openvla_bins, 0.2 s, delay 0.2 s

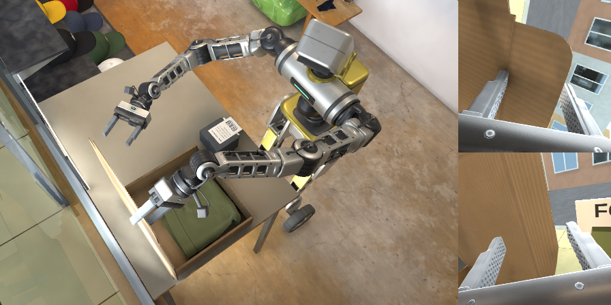R -362 -50 1276, -41 79 -45, -91 -38 16, 75. L -214 168 983, -74 65 14, -34 -19 -92, 63. Base. Camera 1403, 5 -47 -88

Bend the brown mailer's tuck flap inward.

128 128 128 128 128 128 174 129 127 128 123 121 132 123 128 128 128
